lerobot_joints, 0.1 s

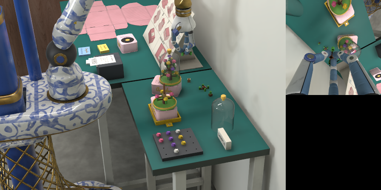R joints 7 22 11 95 -4 63 -111, 526 16 218, 0 1 -100, -44 90 1, 7, tips 0 -15 147, 6 3 145, -11 7 146. Torso joints 524. Base. Camera 89 -1597 1053, 14 84 -53, 98 -19 -5
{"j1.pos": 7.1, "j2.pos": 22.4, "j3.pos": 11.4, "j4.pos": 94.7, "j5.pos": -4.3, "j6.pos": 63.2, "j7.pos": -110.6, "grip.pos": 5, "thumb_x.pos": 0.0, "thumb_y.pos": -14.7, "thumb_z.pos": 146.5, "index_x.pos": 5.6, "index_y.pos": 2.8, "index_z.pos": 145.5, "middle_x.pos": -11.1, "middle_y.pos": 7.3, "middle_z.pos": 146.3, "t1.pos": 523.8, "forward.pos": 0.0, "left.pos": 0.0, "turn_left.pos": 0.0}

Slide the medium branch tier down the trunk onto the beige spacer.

{"j1.pos": 12.2, "j2.pos": 17.4, "j3.pos": 10.6, "j4.pos": 103.6, "j5.pos": -3.3, "j6.pos": 59.7, "j7.pos": -116.8, "grip.pos": 0, "thumb_x.pos": 0.0, "thumb_y.pos": -11.7, "thumb_z.pos": 145.4, "index_x.pos": 3.3, "index_y.pos": 1.4, "index_z.pos": 143.9, "middle_x.pos": -6.8, "middle_y.pos": 4.4, "middle_z.pos": 144.1, "t1.pos": 523.8, "forward.pos": 0.0, "left.pos": 0.0, "turn_left.pos": 0.0}
